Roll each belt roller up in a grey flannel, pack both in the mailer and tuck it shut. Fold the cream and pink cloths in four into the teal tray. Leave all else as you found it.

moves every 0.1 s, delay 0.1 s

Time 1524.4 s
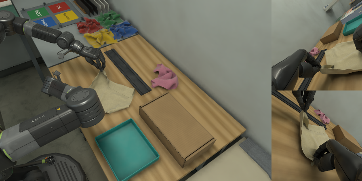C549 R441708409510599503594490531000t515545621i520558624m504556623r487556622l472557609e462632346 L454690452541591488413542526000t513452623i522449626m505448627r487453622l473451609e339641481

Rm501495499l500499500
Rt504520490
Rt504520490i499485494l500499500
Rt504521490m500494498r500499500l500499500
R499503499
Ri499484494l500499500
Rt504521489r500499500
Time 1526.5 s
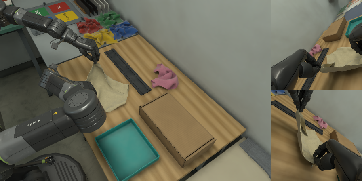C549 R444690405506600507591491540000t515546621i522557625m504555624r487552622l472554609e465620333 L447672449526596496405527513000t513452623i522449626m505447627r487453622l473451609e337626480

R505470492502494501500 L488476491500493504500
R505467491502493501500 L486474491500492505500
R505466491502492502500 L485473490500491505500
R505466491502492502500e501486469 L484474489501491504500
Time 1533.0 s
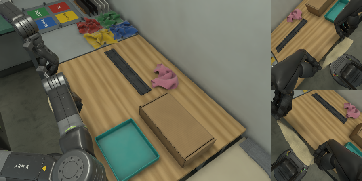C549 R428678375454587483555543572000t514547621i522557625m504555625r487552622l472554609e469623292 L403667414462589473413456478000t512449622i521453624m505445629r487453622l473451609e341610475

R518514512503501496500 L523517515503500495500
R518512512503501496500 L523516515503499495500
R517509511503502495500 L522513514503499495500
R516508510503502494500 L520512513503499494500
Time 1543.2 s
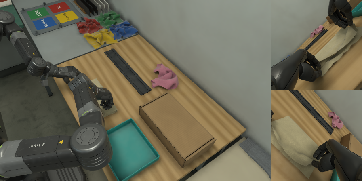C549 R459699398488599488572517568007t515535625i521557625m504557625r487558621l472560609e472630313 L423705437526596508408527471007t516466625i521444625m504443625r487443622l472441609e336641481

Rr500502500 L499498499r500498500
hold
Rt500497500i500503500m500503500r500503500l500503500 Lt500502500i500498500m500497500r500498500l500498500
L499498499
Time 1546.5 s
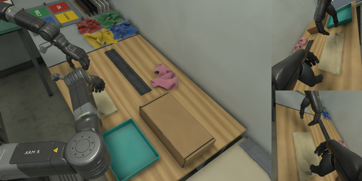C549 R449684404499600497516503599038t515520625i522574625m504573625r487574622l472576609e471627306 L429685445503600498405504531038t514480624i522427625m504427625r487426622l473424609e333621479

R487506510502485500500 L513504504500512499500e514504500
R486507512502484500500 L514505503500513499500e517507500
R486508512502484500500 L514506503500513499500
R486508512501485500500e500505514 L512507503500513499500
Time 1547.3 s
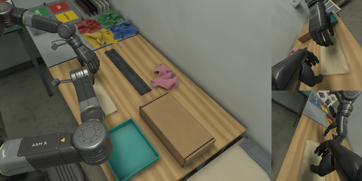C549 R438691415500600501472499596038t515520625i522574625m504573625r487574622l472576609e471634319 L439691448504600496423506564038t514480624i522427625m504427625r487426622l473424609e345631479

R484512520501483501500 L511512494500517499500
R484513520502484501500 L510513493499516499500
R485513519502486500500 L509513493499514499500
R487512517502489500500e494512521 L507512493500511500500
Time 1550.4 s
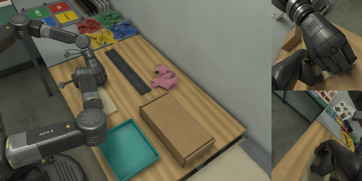C549 R427707432499600503445497584039t515520624i522574625m504573625r487574622l472576609e466647338 L446707444503600497445504583038t515480624i522427625m504427625r487426622l473424609e360642476

Rt500501500
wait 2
Rt500503500i499499500m500499500r500496500l500496500 Lt500497500i499501500r500505500l500504500
R500503498500500501500t501507499i499496499m500498499r500494500l500494500 L499504499499501499500t500493499i499504500m500501500r500506500l500505500
Rt501514497i499493499m500496499 L499503499t501486497i499507498m500503499
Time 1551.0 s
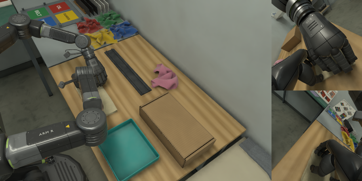C549 R427707432499600503445497584036t515521624i521572625m504573625r487571622l472573609e466647338 L446707444503600497445504584036t515478624i521428625m504427625r487430622l473427609e360642476

Rt502521495i500489498m500494499r500497500 Lt502479495i500511498m500506499r500503500l500503500
R500502499t502522494i500489498m500494499r500498500l500498500 L499502498498500500500t502480495i500511498m500507499r500502500l500503500
Rt501514496i500491498m500494499r500497500l500497500 L499501498t501488497r500503500l500503500
R500501498t501506499m500496500r500495500l500495500 L499501498i500506499m500505500r500504500l500505500
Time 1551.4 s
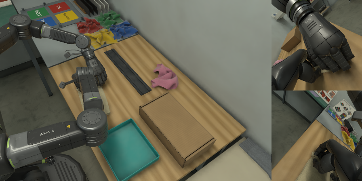C549 R427708432498600503445497584005t517543619i521561623m504565623r487567622l472569609e466648338 L446708444503600495446506584007t517458620i521438624m504434624r487433622l473431609e360643476

R500502498t500499501i500498500r500495500l500495500 Lt500500501i500503500r500505500l500505500
Rt500498502r500496500l500496500 L499502499t499503502r500504500l500505500
R500503498500500501500t499496502i500499501r500497500l500497500 Lt499505503i500500501r500504500l500504500
Rm500499501l500498500 L499503499499500500500r500503500
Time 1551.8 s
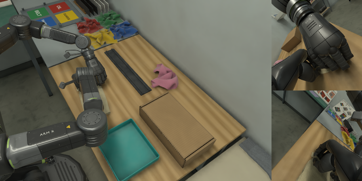C549 R427708432498600503445496584006t516541621i521560624m504563624r487561622l472563609e466648338 L446708444504600495446507584004t516458621i521441624m504437624r487439622l473437609e360644476

Rt499497501m500499501r500498500l500498500 Lt499505502i500499501m500500501r500503500l500502500
R500504498500500500500t500501500i500498499m500498500r500498500l500498500 L499504500m500501501l500502500
Rt500501500i500498500m500498500 L499504500500501500500r500502500
Rt500500501i500499500 Lt499506502
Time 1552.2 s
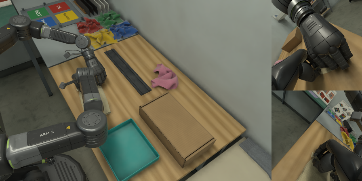C549 R427708432497600504446495584006t516540621i521559624m504562624r487559622l472561609e466649337 L446708444504600493446508584004t516459621i521441624m504438625r487442622l473440609e360644476

Rr500499500 L499504500500500500500l500501500
Rt499499501l500499500 Lt499507502
Rt499497501i500501500r500499500 Li500498501
Rt499495502i500501501m500499501r500499500l500498500 Lt499508503
Rt499496502 Lt499506502
R500503498t500501500i500498500m500498500 L499503500t500501501i500501500m500501500r500501500
R500503498t500508497i500494498m500495499r500499500 Lt500496499i500504498m500503499
Rt501512495i500492497m500494498r500498500l500499500 Lt501489496i500508497m500505498l499501500
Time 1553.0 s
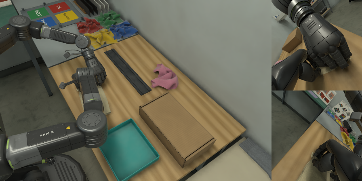C549 R427707432497600504446495584005t516540622i521559625m504562625r487557622l472559609e466649337 L446708444504600493446508584005t516459622i521441625m504438625r487443622l473441609e359644476

R500502498t501514494i500491497m500493498 Lt502483493i500511496m500506498
R500502498500500501500t502521490i499487495m500493497 L499502499t502481491i499513496m500507498
Rt502521490 Lt502480490i499514495r500501500l500501500
Rt503522490i499486495m501494498l501499500 Lt503479490m500507497
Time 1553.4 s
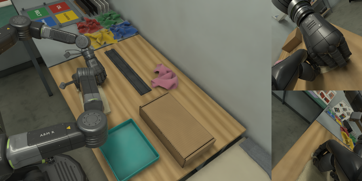C549 R427708432496600504446495584000t516542621i520558624m504558623r487556622l472558609e466649337 L446708444504600493446508584000t516457621i521442624m504441624r487443622l472441609e359644476

Rr500499500 Li499515494m501507497r500502500l500502500
R500501499t503522489i500485494m501493498l500498500 Lt503478489i499516494m501508497r500502500
Rt503522489i500484494r500498500 L499502500l500502500
Rm500493498
R499502499t502523489l500499500 Lr500501500
Ri499483493m500493497r500499500 Lt503478489l500501500
R499502498500500500500m500492497r500499500l500499500 Li500517494m500508497
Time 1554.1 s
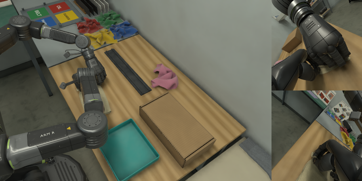C549 R427707432496600504446494584000t517543622i521558625m504557624r487554622l472555609e466649337 L446708444504600493446508584000t516456621i520442625m504442625r487446622l472444609e359644476

Rt502524488
Rr500499500l500499500 Lr500501500
Rr500499500 Lt503477489i499518493m501509497l500501500
Lt503476488m501509496r500501500
R499502499 Lr500501500
R499499499i498482493 L500499499l500501500
R499495498 L500495499501499500500
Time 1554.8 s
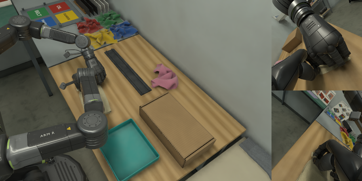C549 R427707432496600505446494584000t517543622i522558625m503556625r487552622l472554609e466649337 L446708444504600493446508584000t515456622i519442625m504443625r487448622l472446609e359644476

R499489498500500499500 L500489498
R499484497r500499500l500499500 L500483498501499501500
R500480496t503524488m501492497 L501479496502500501500
R502477494499500499500 L503476493502500501500
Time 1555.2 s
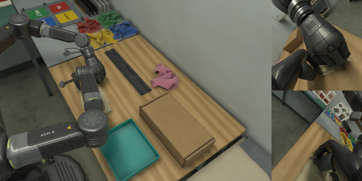C549 R427703431497600504446495584000t516543622i520558625m503556625r487552622l472554609e467646336 L446703444503600494445507583000t515456622i519442626m504443625r487448622l472447609e359641476

R504474492 L504473491502500501500
R505472490m501492496 L505471491502500501500e506483497
R505474491 L505474491e508482496
R504479492499500500500 L504480492501500501500e508487496
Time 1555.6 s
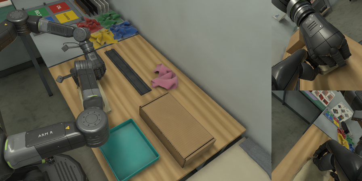C549 R429693428498600503446496584000t516543622i520558625m504556625r487551622l472553609e468640333 L448692441502600497445504583000t515456622i519442626m504443625r487448622l472447609e361634475

R502487495 L502487495
L501494497
R500498499
hold
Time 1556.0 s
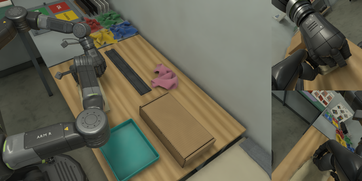C549 R430688427498600503446497584000t516543622i520558625m504556625r487551622l472553609e468639332 L449688439502600497445503583000t515456622i519442626m504443625r487448622l472447609e362632474

hold
R500493496 L501493496
R502487493e501490495 L502486494
R503480490 L503479491
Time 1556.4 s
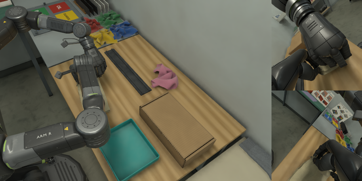C549 R431686426498600503446497584000t516543622i520558625m504556625r487551622l472553609e469637331 L450686438502600497445503583000t515456622i519442626m504443625r487448622l472447609e362631474

R504476488 L504475489
R504473487 L505473487
R505471488 L505471487
R504471488 L505471488
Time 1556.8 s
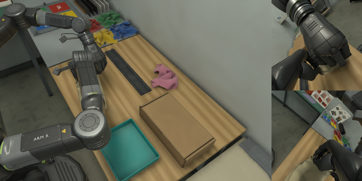C549 R433675421498600503446497584000t516543622i520558625m504556625r487551622l472553609e470632326 L452675434502600497445503583000t515456622i519442626m504443625r487448622l472447609e365626472

R504472488 L504471489e506485494
R503472489e500486491 L503472490e506483492
R503472490 L503472490500501500500
R502470490 L503470490
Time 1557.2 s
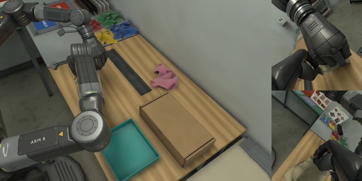C549 R434663417498600503446497584000t516543622i520558625m504556625r487551622l472553609e470626322 L453663430502600497445503584000t515456622i519442626m504443625r487448622l472447609e367620470

R501471490500500500500 L502471490
R501472491 L502471490
R501474491 L501474491
R500479493 L500479493e503489494
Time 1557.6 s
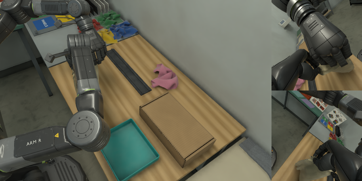C549 R435652413498600503446497584000t516543622i520558625m504556625r487551622l472553609e469622320 L454652426502600497446503584000t515456622i519442626m504443625r487448622l472447609e369615467

R500484495 L500485495e501490495
R499491497e499495498 L500491497
Re499496499
R499499499
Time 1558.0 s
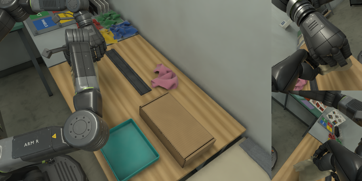C549 R435648412498600503446497584000t516543622i520558625m504556625r487551622l472553609e469619319 L455648424502600497446503584000t515456622i519442626m504443625r487448622l472447609e369612466

hold
hold
hold
hold
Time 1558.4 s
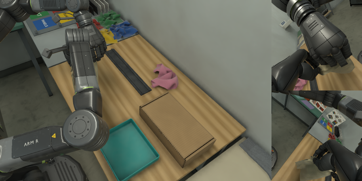C549 R435648412498600503446497584000t516543622i520558625m504556625r487551622l472553609e469619319 L455648424502600497446503584000t515456622i519442626m504443625r487448622l472447609e369613466

L499499500
R499500500
hold
hold
